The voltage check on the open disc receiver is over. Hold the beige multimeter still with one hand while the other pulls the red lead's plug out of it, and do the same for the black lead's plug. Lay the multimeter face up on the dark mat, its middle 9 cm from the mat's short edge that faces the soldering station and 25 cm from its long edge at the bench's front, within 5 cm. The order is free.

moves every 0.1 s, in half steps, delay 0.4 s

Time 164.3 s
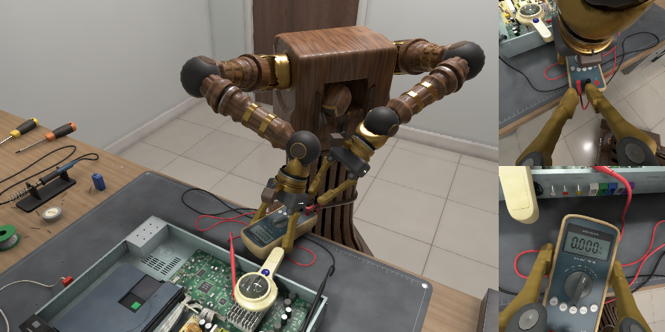C535 R506659401467591474439501579088e468585465 L533643417434568467440480577013e627587482

L495512505500500500487
hold
R497516503
hold
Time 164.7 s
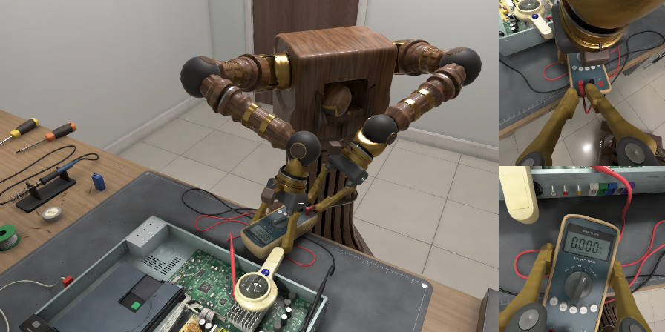C535 R506659401468591474439501579088e468585465 L532647415434567467440479577013e626590481

L497504503
L497498503
L497490505
L497482505
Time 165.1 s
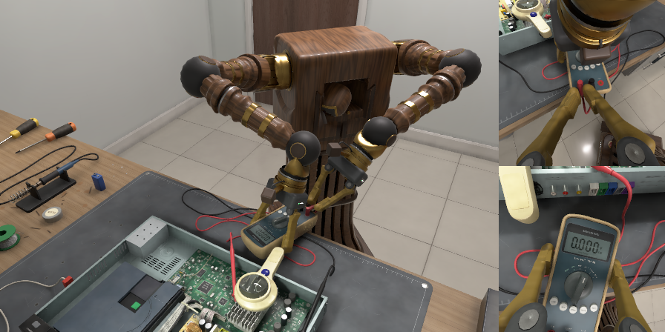C535 R506659402468591474439501579088e468585465 L532648415433567467440478577006e626591481

L497474505
L504466509
L512470513e508502500
L510480512
hold
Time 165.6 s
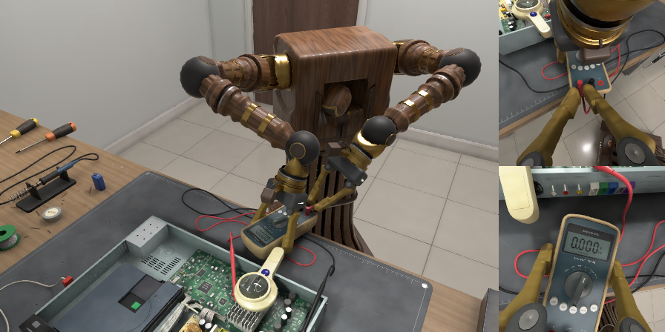C535 R506659401468591474438501579088e468585466 L532647415434568467440479577006e625590481

L499496504
hold
hold
L502498500
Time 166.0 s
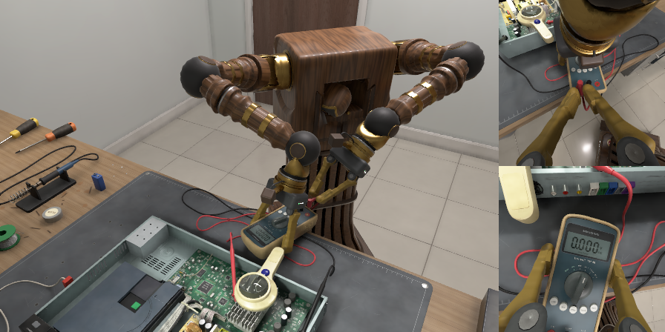C535 R506659402468591474439501579088e468585465 L533642417434567467440479577006e627586483

L516498485495496503500
L530498466492490507500
L548500441487484514500
L553504424484480517500
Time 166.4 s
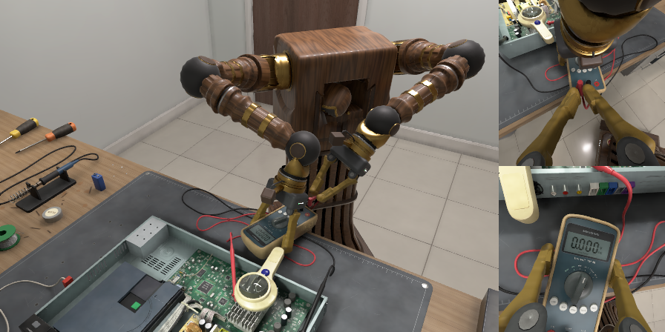C535 R506659401468591474439501579088e468585465 L533642417434567467440479577006e627586483

L536520412480476518500
L509538410480476518500
L480556424483480515500
L469564444487484512500
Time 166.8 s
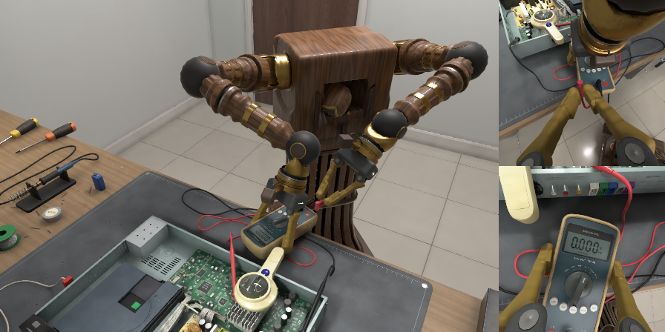C535 R506659401468591474439501579088e468585465 L537642411433564462437479575006e630587482

L474562470492490509500
L482552490495494505518
L491532502
hold
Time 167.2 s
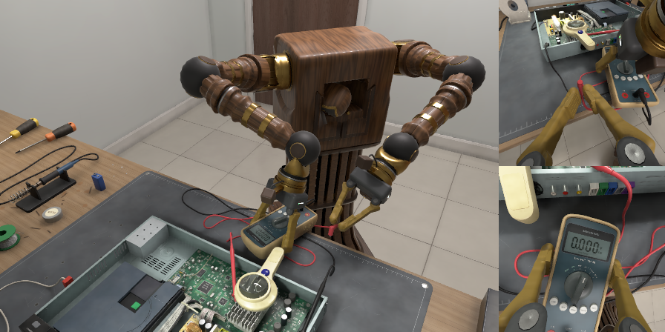C535 R506659401468591474439501579088e468585465 L541647396432552447431479569006e628597480

hold
L496498511
hold
hold
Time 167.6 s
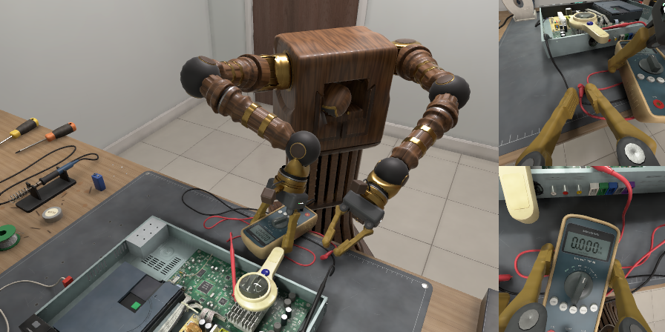C535 R506659401468591474439501579088e468585465 L538657390433547443428479567021e622607478

hold
hold
hold
L496490511
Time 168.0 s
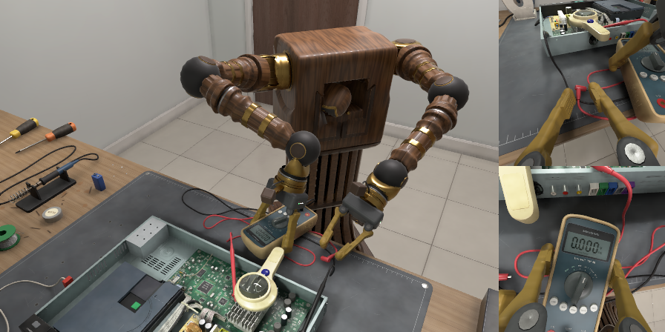C535 R506659401468591474439501579088e468585465 L538658390433547443428479566024e622607478

L499470512
L505446515498500498500
L517426534500504492500
L526420559500510482500e534426513
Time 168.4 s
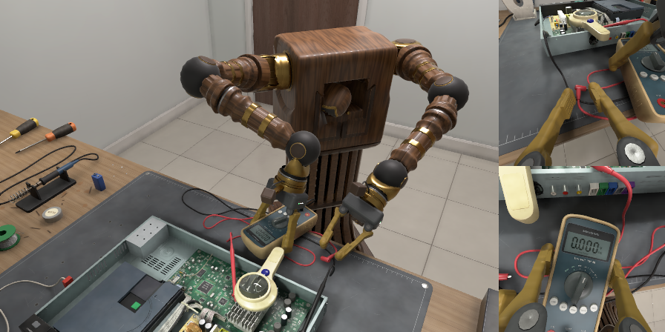C535 R506659401468591474439501579088e468585465 L538658390433547443428479566024e622607478

L516430587502514474500e528410522
L493448607503518468500e506410528
L459472616503520466500
L433492610503520466500
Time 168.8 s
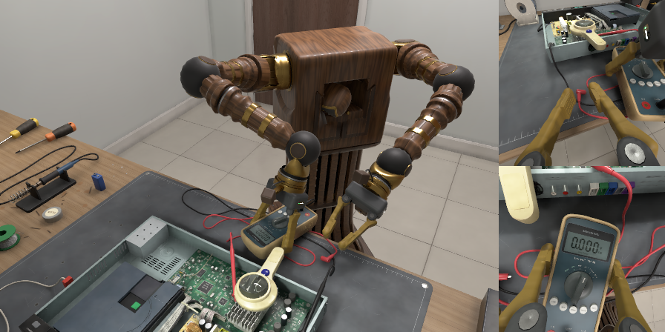C535 R506659401468591474439501579088e468585465 L540649392434549443428481567024e624601479

L423512592502516470500
L428528568503512478500
L453538539501508486500
L473540519501504494500
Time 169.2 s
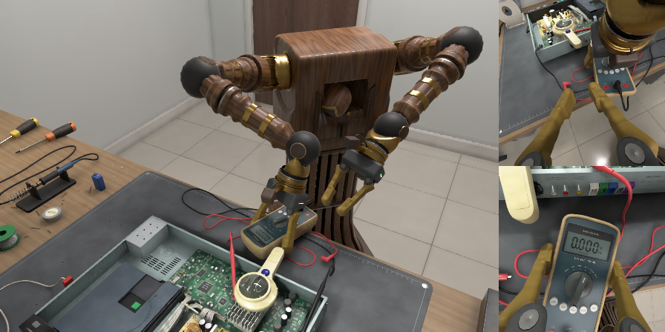C535 R506659401468591474439501579088e468586465 L539641409438561450433493574024e625579486

L490528508
hold
hold
L499500506498500500476
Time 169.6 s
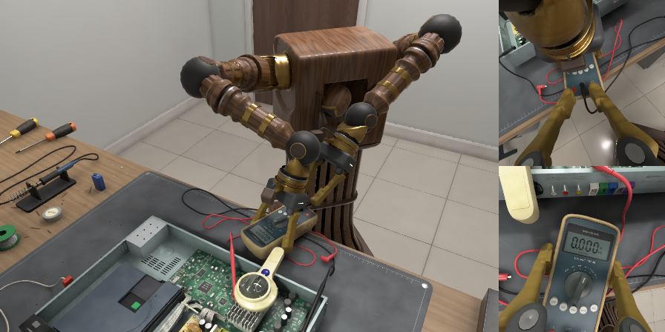C535 R506659401468591474439501579088e468586465 L528646419443569455438500578024e612572489

hold
hold
hold
hold
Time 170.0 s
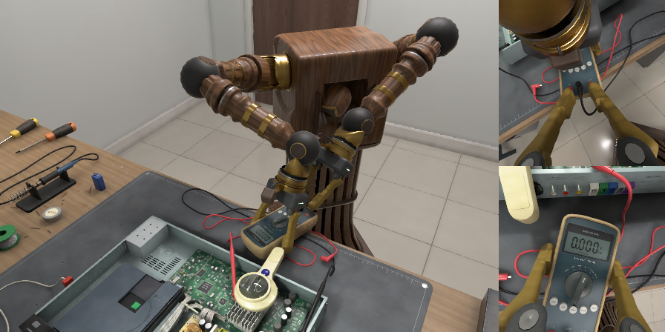C535 R506659401468591474439501579088e468586465 L528648419443569455438500578024e610574489

hold
hold
Le526544473
hold
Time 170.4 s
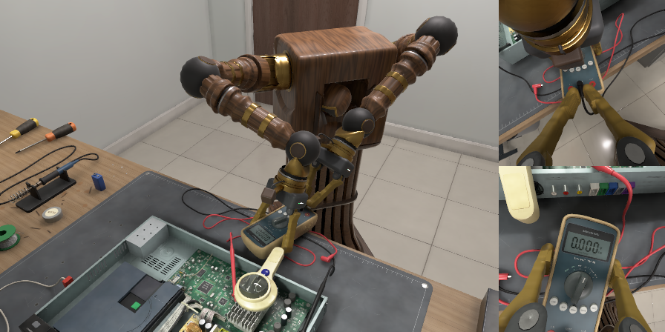C535 R506659401468591474438501579088e468586466 L528649419444569455438501578006e610573489

R497516503500502502500 Le542562466
Le544568465
L496494507
L496486507e537556473
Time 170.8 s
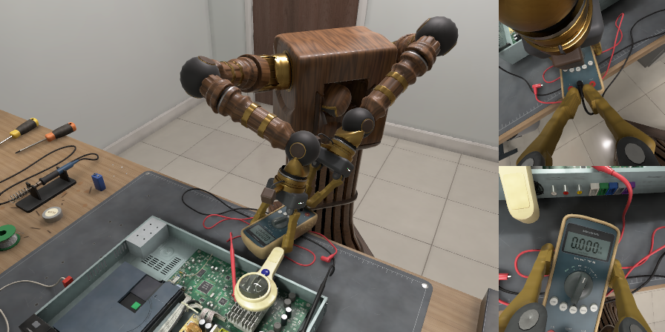C535 R506659401468591474438501579088e468585466 L528649419444569455438501578006e610573489

L496478507e529544480
L499474506e524536483
L505474507e521524488
L510474512e522516493
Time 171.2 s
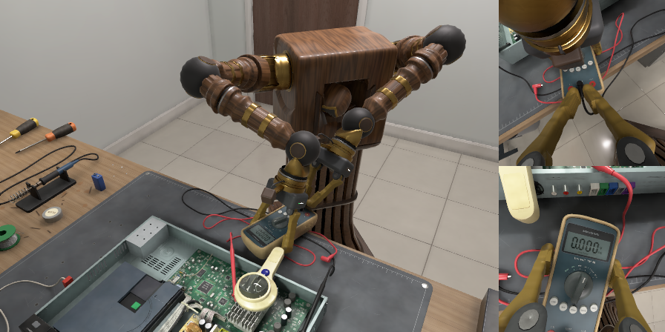C535 R506659401468591474438501579088e468586466 L528648419444569455438501578006e615578486

L509478514e520516492
Le514522491
hold
hold
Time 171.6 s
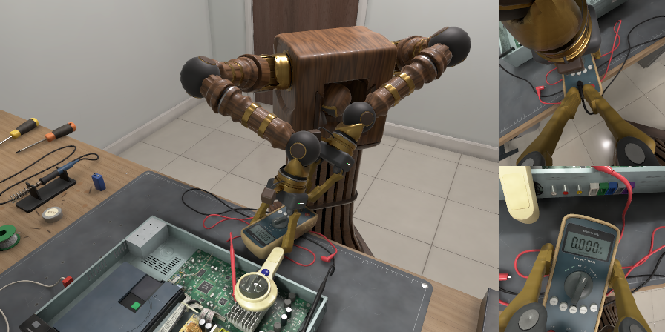C535 R506659401468591474439501579088e468585465 L528644419444569455438500578006e618579485

hold
hold
hold
hold
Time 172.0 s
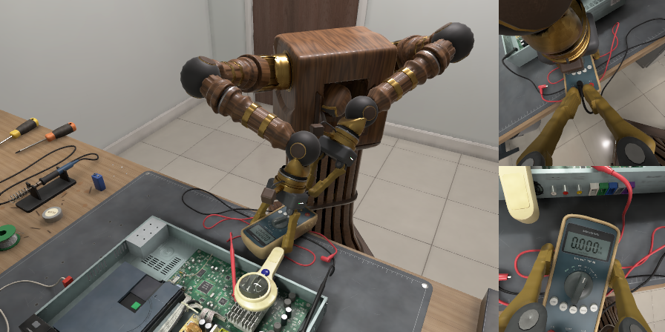C535 R506659401468591474439501579088e468586465 L529642421443569455438500578006e619577486

L499502504
hold
hold
hold
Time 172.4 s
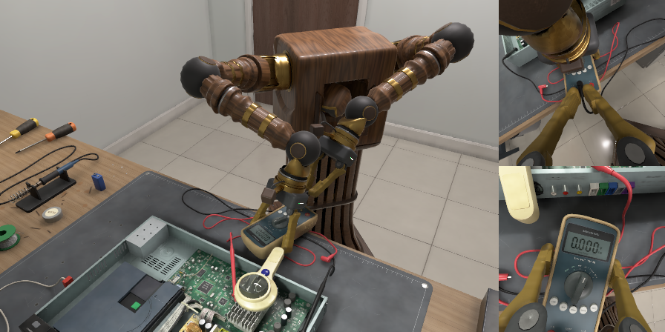C535 R506659401468591474439501579088e468586465 L529642421443569455438500578006e619577486

L518500483499498504500
L538498459497496505500
L562498430492494509500
L576496412490492510500
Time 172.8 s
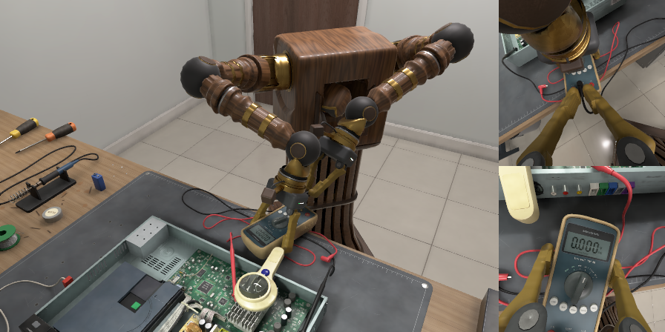C535 R506659401468591474439501579088e468586465 L529642420443569455438500578006e619577486

L584496404489490512500
L586500398489488514500
L568516394486486515500
L546534393484486515500
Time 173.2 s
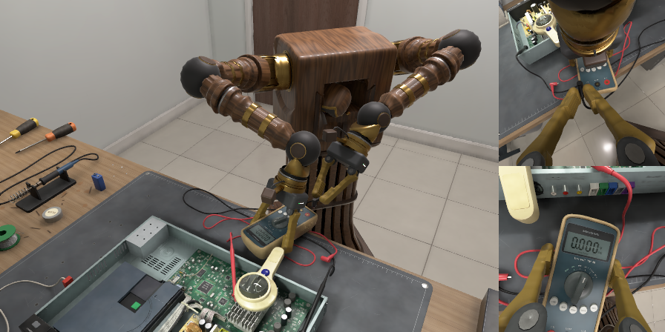C535 R506659401468591474439501579088e468586465 L536642412442566452436500577006e624580485

L514556405484486515500
L492568423485486513500
L483572453
L486562481493494505518
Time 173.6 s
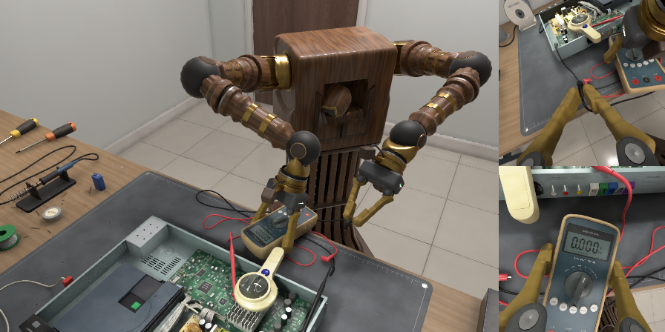C535 R506659401468591474439501579088e468586465 L549643394440558444431499573006e633593481

L494540501
hold
hold
hold
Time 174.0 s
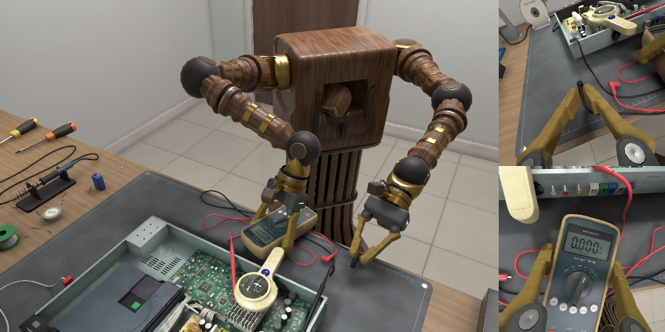C535 R506659401468591474439501579088e468586465 L549654379440550437427499568006e625611478

hold
L497494512
hold
hold
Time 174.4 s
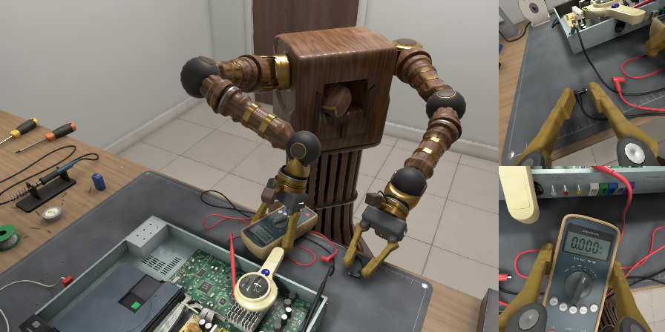C535 R506659401468591474439501579088e468586465 L549659379440549436427499568024e623616478

hold
hold
hold
R497512505 L501492515
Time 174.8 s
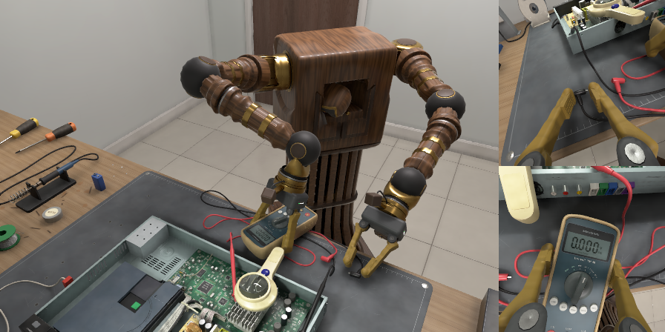C535 R506659401468591474439501579088e468586465 L549658379440549436427499568024e622616478

R493490505 L506472520
R489464506 L516450530498498500500
R482430506 L533424546e552430505
R480402506500498500500 L548410562
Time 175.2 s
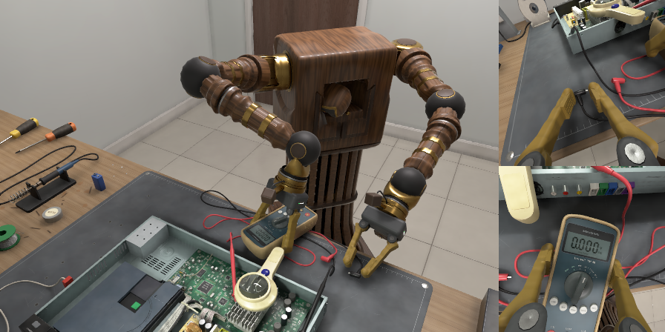C535 R506659401467591474439501579088e468586465 L549658379440549436427499568024e622616478

R466400507500496500500 L562406571
R443412506500494500500 L564412573
R410438509500492500500e459498530 L555426567
R385464510500490500500e443514537 L541440556
